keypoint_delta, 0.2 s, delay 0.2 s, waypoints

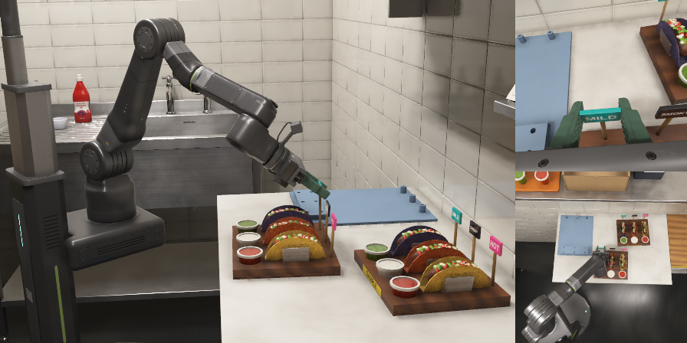R 143 441 1401, 79 61 4, 4 1 -100, 39. Base. Camera 561, -1 27 96, 100 2 0

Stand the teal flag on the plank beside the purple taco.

R501501501501500490500500509 B500500500
